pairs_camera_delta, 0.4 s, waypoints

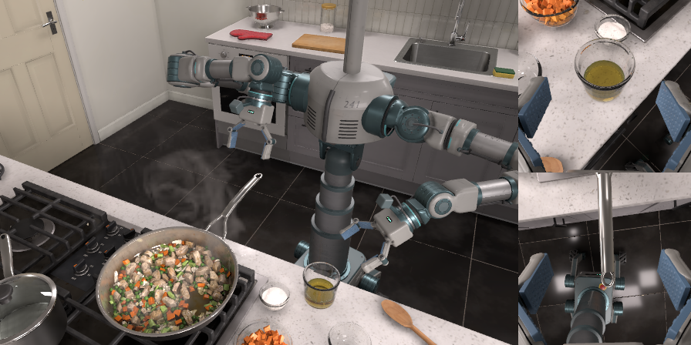R -30 -50 1069, -21 95 23, -84 -30 46, 96. L 211 182 933, -82 56 10, -27 -54 80, 96. Base. Camera 820, -1 -82 -57

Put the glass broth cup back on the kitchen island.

R: position x=+0 y=+0 z=+0 rotation rx=+0.0 ry=+0.1 rz=+0.0 | L: position x=-2 y=-1 z=+0 | base forward=+0 left=+0 turn_left=+0.0
